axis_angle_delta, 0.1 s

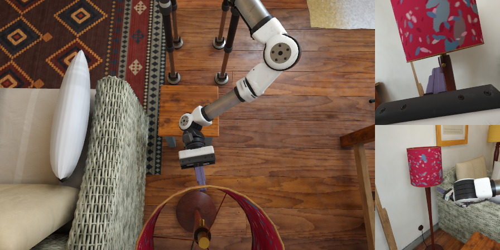R 887 0 870, 95 17 25, 18 -98 -2, 0. Camera 899 -34 1656, -25 -2 -97, -2 100 -1

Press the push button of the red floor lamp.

position: 0.1 -0.1 0.0; rotation: -0.24 -0.97 0.02 0.2; gripper: 0.0
